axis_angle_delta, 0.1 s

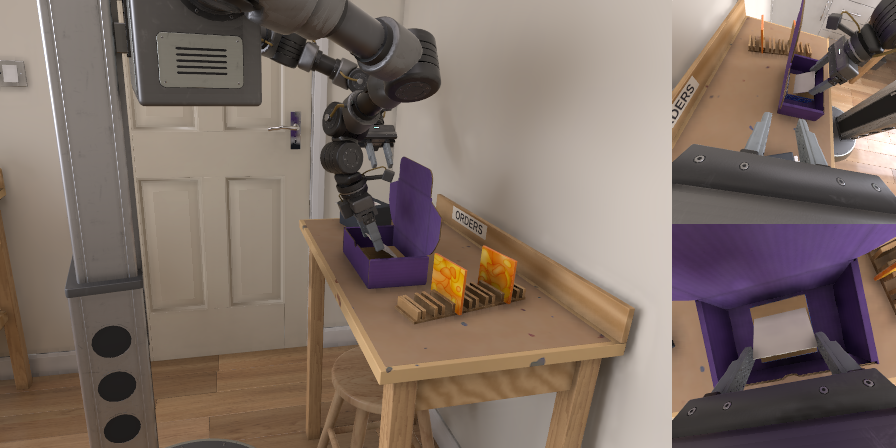R 447 34 876, 39 -6 -92, -17 -99 0, 85. L 574 239 1010, -13 -75 -65, -99 17 0, 35. Base. Camera -64 -917 1260, 38 87 -31, 92 -39 4

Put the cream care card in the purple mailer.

right position: -0.5 0.1 -1.3; rotation: 0.22 0.98 0.00 5.2; gripper: 8.2
left position: 0.0 0.0 0.0
base: 0.0 0.0 0.0
